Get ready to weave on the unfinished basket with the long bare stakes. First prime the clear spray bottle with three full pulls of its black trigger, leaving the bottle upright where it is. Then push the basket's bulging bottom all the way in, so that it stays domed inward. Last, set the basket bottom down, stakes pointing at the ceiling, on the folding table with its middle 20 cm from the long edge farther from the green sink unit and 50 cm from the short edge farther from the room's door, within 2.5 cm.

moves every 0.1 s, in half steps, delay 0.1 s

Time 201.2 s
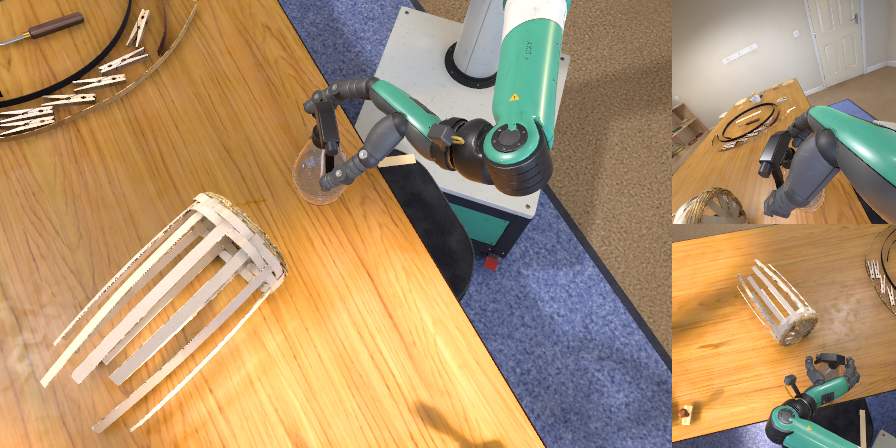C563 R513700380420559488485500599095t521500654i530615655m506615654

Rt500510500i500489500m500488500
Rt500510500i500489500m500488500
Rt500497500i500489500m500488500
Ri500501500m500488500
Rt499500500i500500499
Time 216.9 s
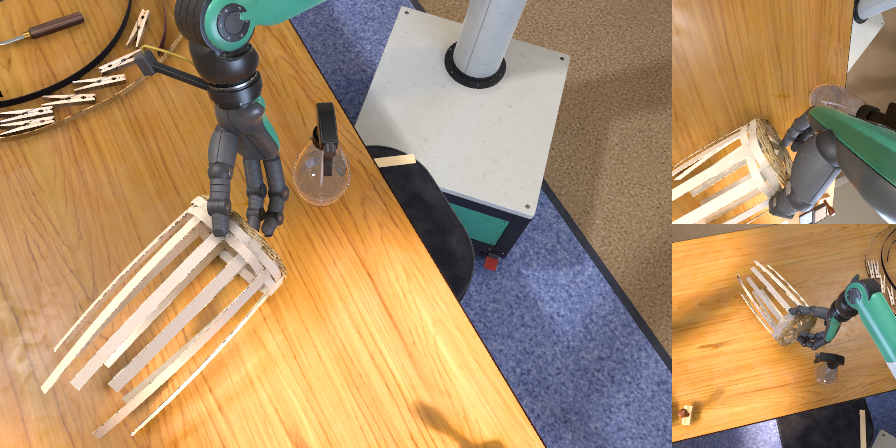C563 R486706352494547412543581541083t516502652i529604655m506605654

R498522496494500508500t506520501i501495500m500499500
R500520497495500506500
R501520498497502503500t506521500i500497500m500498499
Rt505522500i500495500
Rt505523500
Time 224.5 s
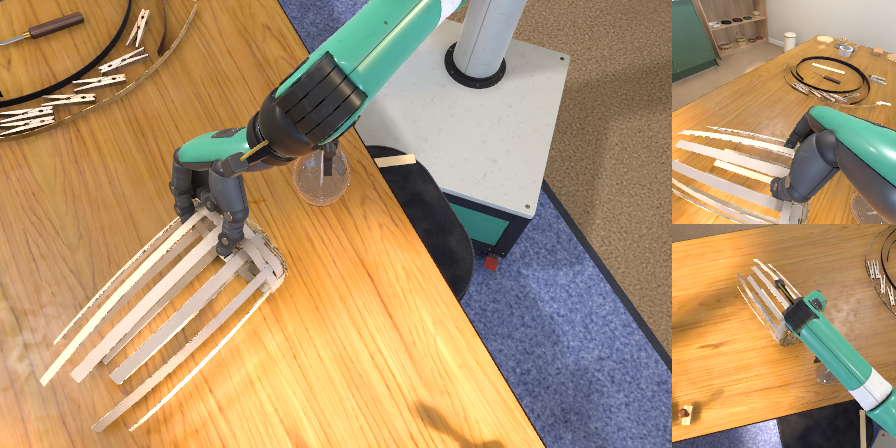C563 R476699346487588455429523566029t522524653i522592655m508554593

Rt500508499i501491499m500499496
Rt501509499i501491499
Rt501509499i501492499m500500496
Rt500509499m500500496
R501502498499500502500t500506499i500496499m500500496
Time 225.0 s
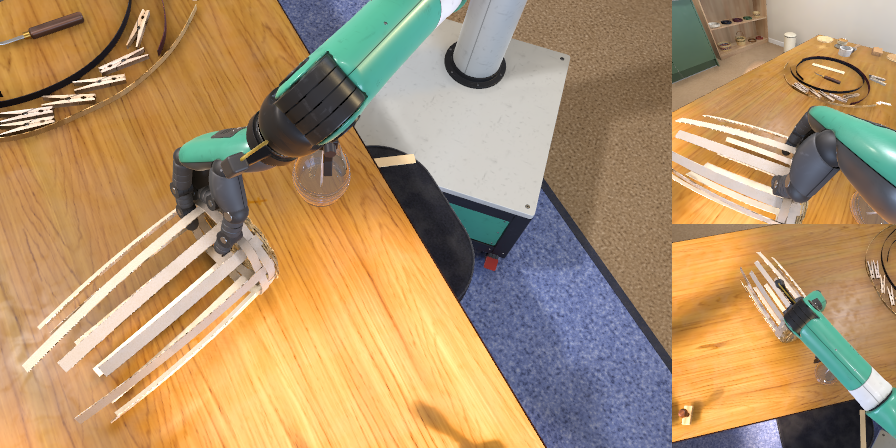C563 R476699346487588455429523566023t522528653i523587654m509554587

R505496497496500505500t500504500i500498500m500500496
R512486495494502511500t501502500i500499500m500500496
R527480489490504518500t501501500i500499500m500501498
R544480481488506524500t500501500i500499500m500501501
R557482474487508528500t500501500i500499500m500500504
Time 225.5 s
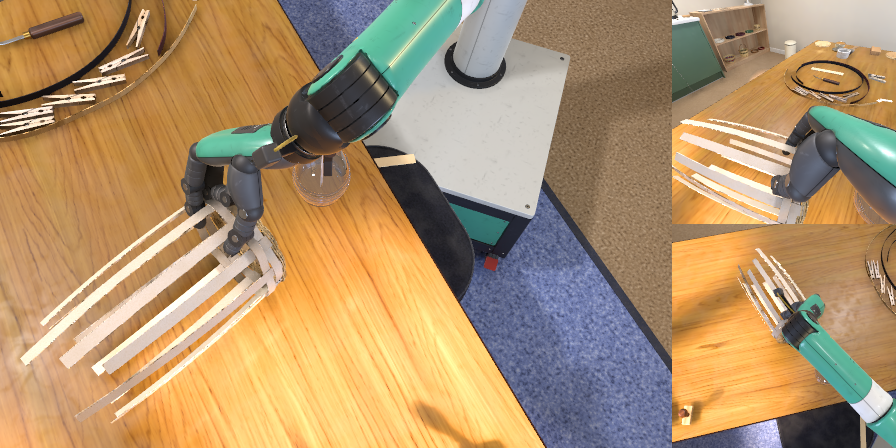C563 R482694344475583450428519567025t522526653i522588654m509555583

R568484471486508530500t500501500i500500501m500500504
R571492473485508531500t500501500m500500504
R570500477485506531500i500499500m500500503
R568512483485506531500t500501500m500500503
R564520491484508529500
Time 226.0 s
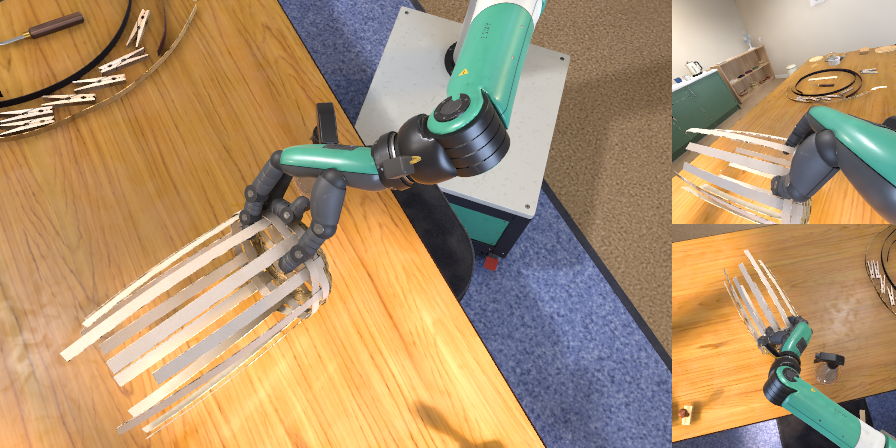C563 R500691337449564442429507570027t522525654i522590655m509554589

R556524494487506525500t500501500m500500502
R548522498489504522500m500500502
R537516496490504518500
R527514496493504512500
R513510497498502506500
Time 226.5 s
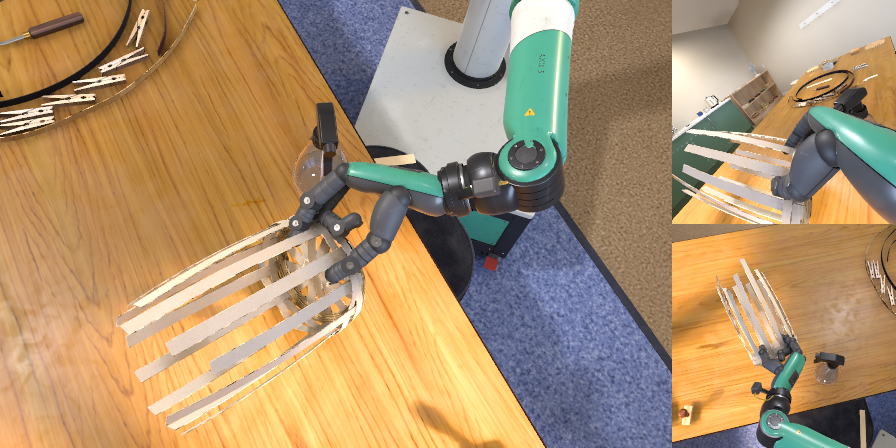C563 R512694336436546439431501573027t522525654i522590655m509554590

hold
hold
R500526500t500501500i500499500
R503548503
R511556512503500497500t500499500i500501500m500501500
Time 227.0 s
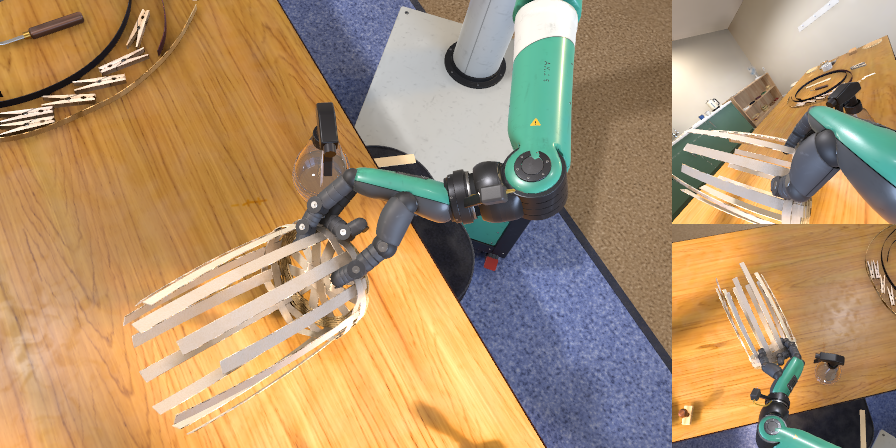C563 R513699337435546439432500573027t522524654i522590655m509554590

R522556521505500494500t500499500m500500501
R524566525508498491500t499498500i499502500m500500501
R519558521508500491500t499499500
R517554517508500491500t499500500m500500501
R515552513506500492500
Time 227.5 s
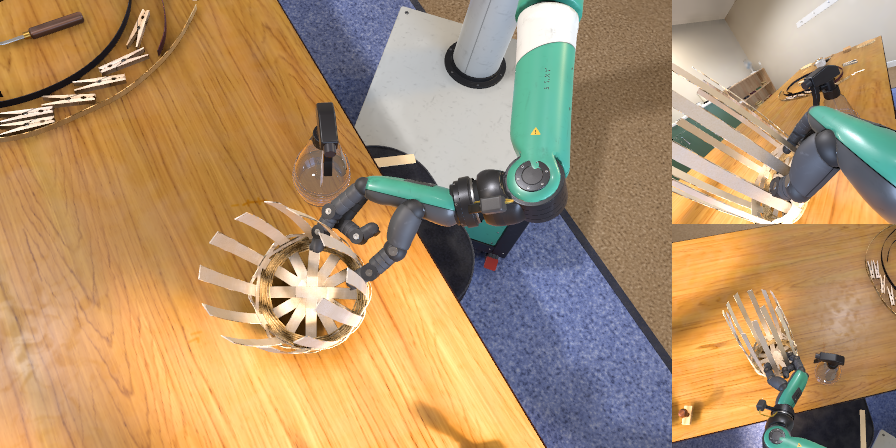C563 R520714343439554442432500573030t522523654i522592655m509554590

R511544512505500494500
R508538506505500494500
R505530504504500495500t500501500m500500501
R502522501503500497500i500499500
R500514500503500497500m500500501
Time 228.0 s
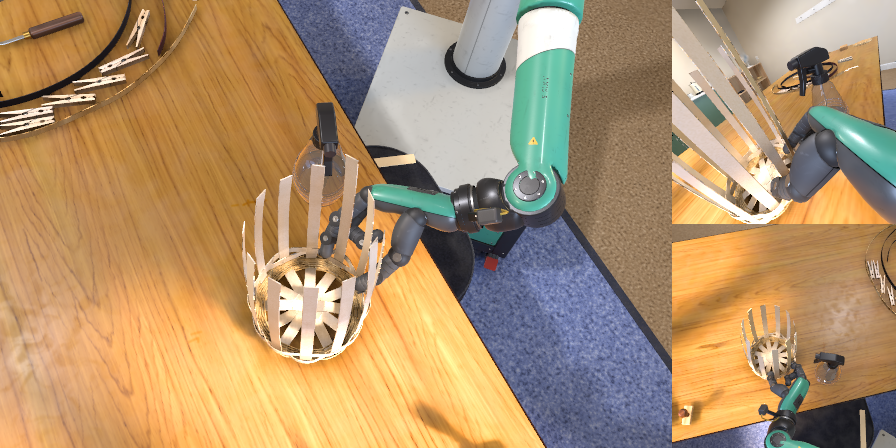C563 R522723345441558444432500573029t521524654i522592655m509554592

hold
hold
R502496504t500499499i500501499
R510490510t500493499i500507499
R519480518t500488500i500512500
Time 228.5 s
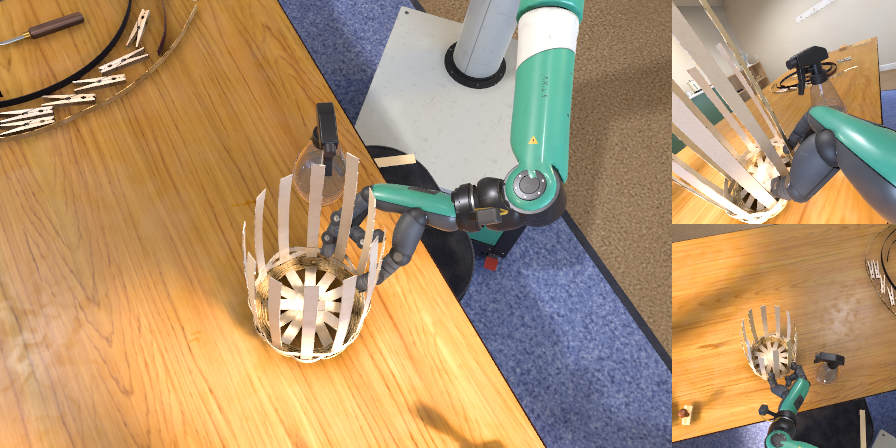C563 R523722346441559445432501573032t521522653i522594654m509554592

R527472524t500484500i500515500m500500501
R534464531t500483500i500516500
R541458531t500489500
R543456530
R541460526
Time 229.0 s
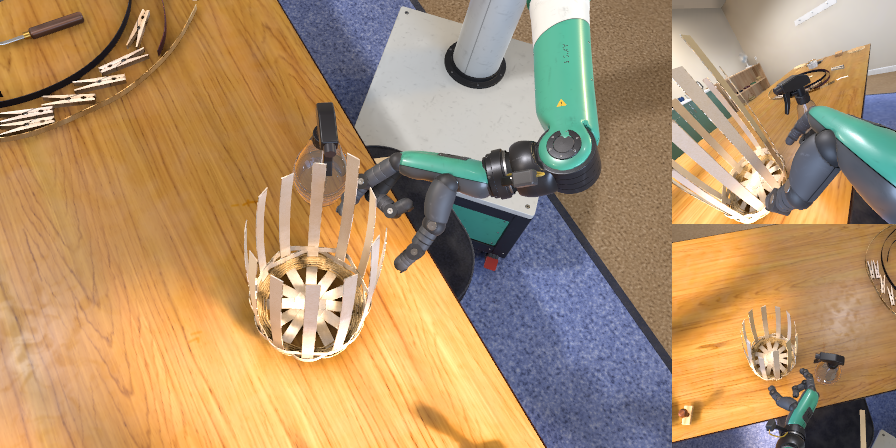C563 R534710355442559444431501573062t521502653i522614655m509554593

R533468519
R527476514
R518484510
R509492505
R502500501
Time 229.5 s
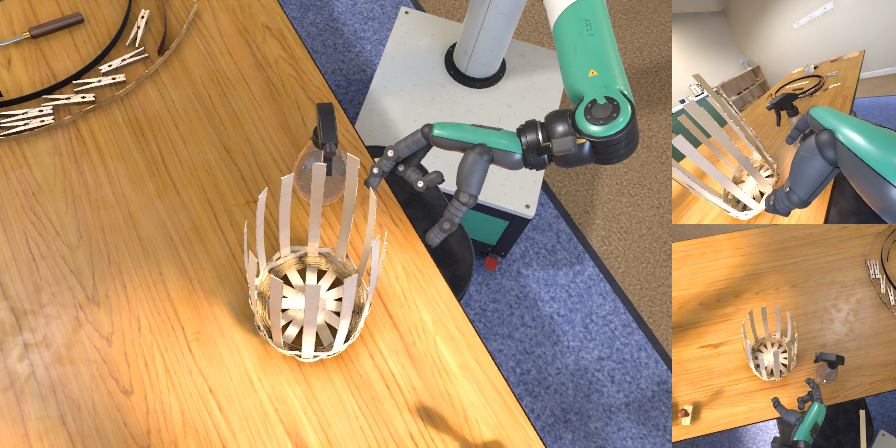C563 R541703359441559445432501573063t521501653i522614655m509554593

hold
hold
hold
hold
hold
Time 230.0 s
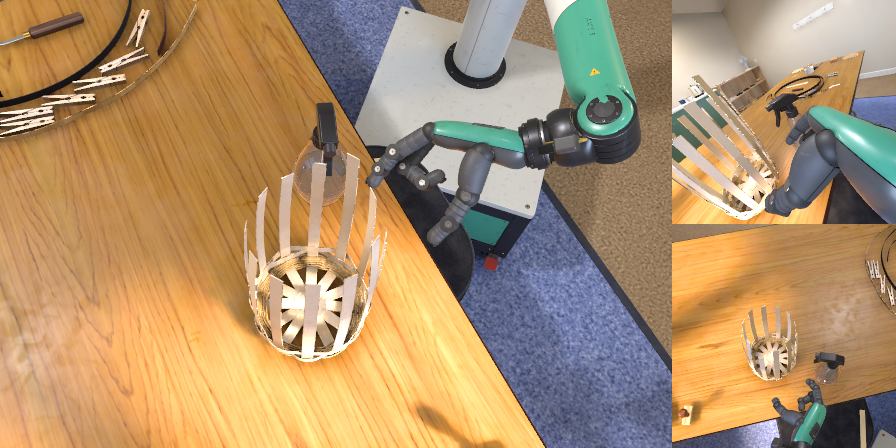C563 R541704359441559445432501573063t521501653i522614655m509554593

hold
hold
hold
hold
hold
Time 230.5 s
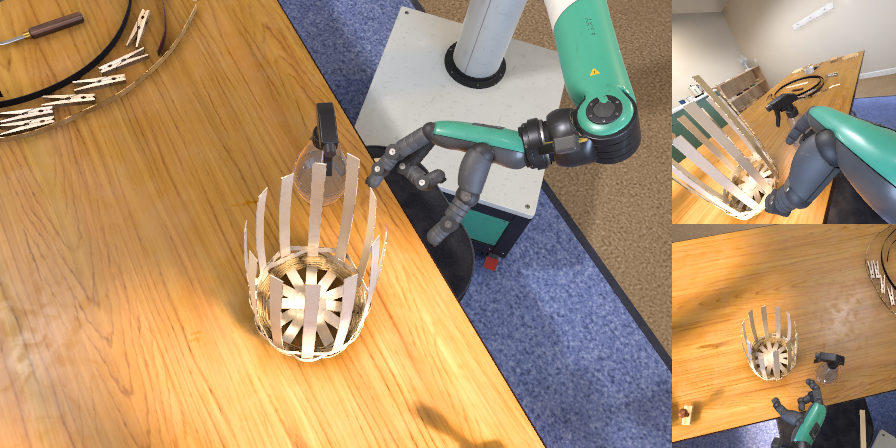C563 R541703359441559445432501573063t521501653i522614655m509554593

done
